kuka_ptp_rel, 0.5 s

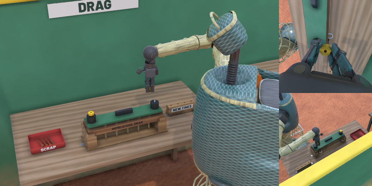R joints 113 82 71 130 -85 -91 -156, 528 -403 1031, 1 0 -100, 40 -92 1, 31. Torso joints 673. Camera 27 1431 2116, 25 -82 -51, -96 -29 0

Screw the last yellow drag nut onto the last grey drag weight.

PTP_REL {A1 -1.42, A2 1.50, A3 -2.55, A4 5.66, A5 -3.25, A6 2.73, A7 1.18}
GRIP(21.7)
